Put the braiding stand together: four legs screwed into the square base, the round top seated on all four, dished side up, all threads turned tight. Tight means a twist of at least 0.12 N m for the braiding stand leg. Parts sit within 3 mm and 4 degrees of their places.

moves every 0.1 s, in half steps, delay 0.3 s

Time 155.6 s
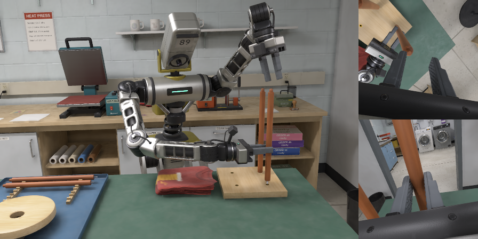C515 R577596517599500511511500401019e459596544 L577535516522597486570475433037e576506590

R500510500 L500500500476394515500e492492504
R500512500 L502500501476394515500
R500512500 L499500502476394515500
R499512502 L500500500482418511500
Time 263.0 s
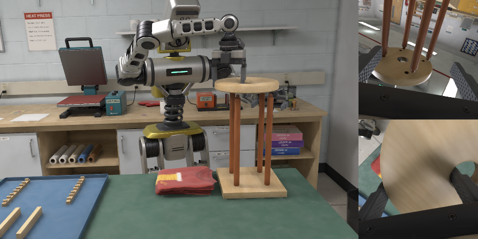C515 R544543537500600500590500457091e474496551 L585569565452501412588500452108e589578682

hold
L500500500
hold
R503496499
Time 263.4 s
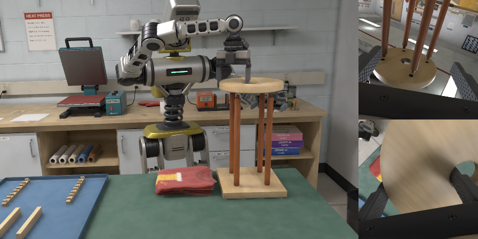C515 R547544538500600500590500457091e476497552 L585570565452500412588500452108e588579682

R503496499499504497500
R501498496
R501500498499502497500
R501502498
R500504500
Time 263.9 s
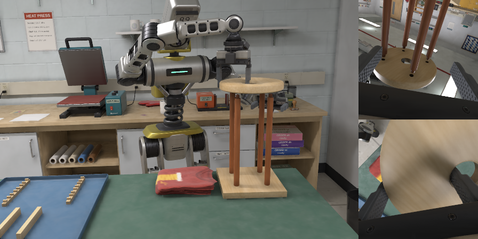C515 R547544538500600500590500456091e476497552 L585570565452500412588500452108e588579682

R500506500
R500506500
R500506500
R500506500
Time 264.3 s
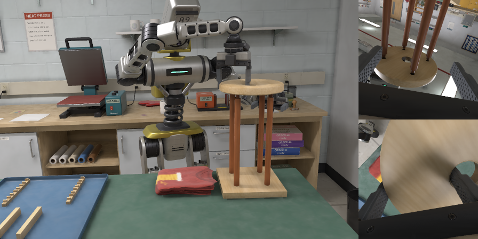C515 R547546537500600500590500456091e476498551 L585570565452500412588500452108e588578682

R500506500
R502506501
R502506501
R500508500
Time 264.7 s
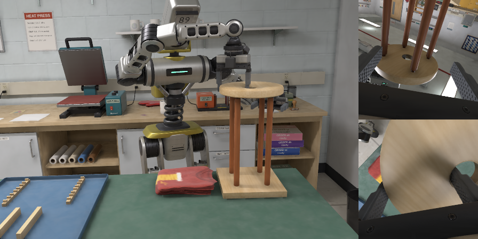C515 R547548537500600500590500456091e476498550 L585570565452500412588500452108e588578682

R500508500
R500506500498500499500
R500496500499500497500
R500496500499500497500
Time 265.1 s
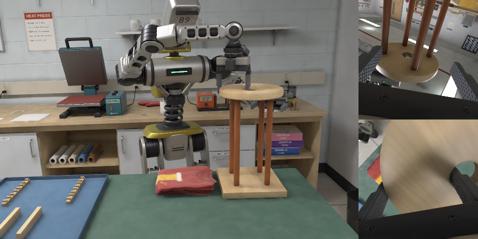C515 R547549538501600500590500455091e476499550 L585570565452500412588500452108e588578682

hold
hold
hold
hold
R503500499499500502514 L503500505
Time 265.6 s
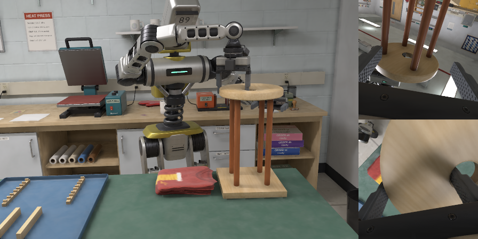C515 R547549538500600500589500455091e475499550 L585570565452500412588500452108e588579682

L507500511
R500494500 L513500519
R500486500 L515500526e492488516
R499472502 L519500532e494478523
R497464501 L524500535e491484522
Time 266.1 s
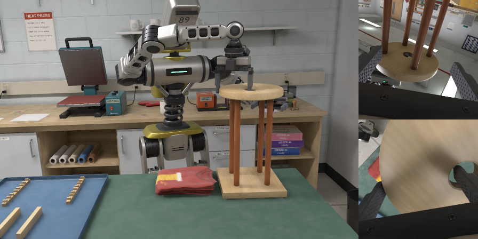C515 R547549537499600500589501455105e477499550 L586570567452500412588500452108e587578683

R487458494499500497500 L527500538
R473460485495500496500 L525500538
R453466476493500496500 L520500534
R439476469490500492500 L516500528
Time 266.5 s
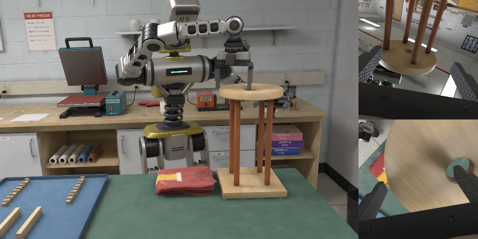C515 R547543537500600500589500455105e476496552 L591570574452500412588500452108e585575687

R424486462489500490500 L513500519
R417490458489500490500 L509500511
R416490455489500490500e397486487 L504500506
R417490458487500489500
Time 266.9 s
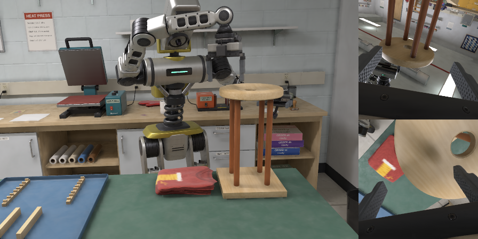C515 R538537533504600494589494456105e466493549 L594570580452500412588500452108e582575689

R424492462488500492500
R435494468491500495500
R455496477493500496500
R473498485
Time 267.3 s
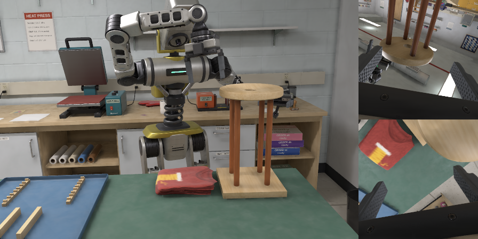C515 R520535524512598485588483457105e443490546 L596570582452500412588500452108e582575690

R487498494498500499500
hold
R500500500
hold
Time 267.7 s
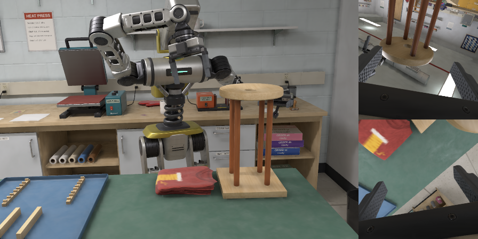C515 R509534519516597480588477458105e431491546 L596570582452500412588500452108e582575690

hold
R500500500
hold
hold
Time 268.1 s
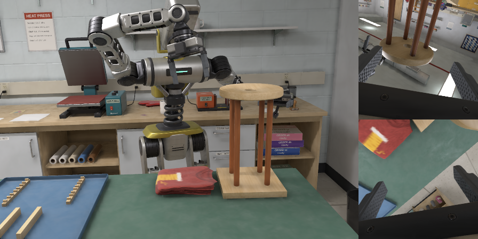C515 R509534518516597479588477458105e430491546 L596570582452500412588500452108e582575690

hold
hold
hold
hold
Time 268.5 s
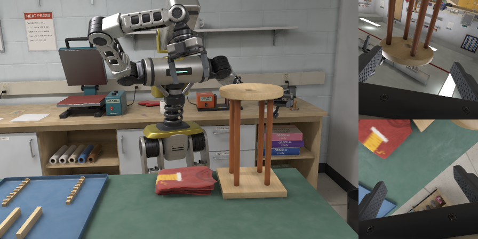C515 R509534518516597479588477458105e430491546 L596570582452500412588500452108e582575690

done
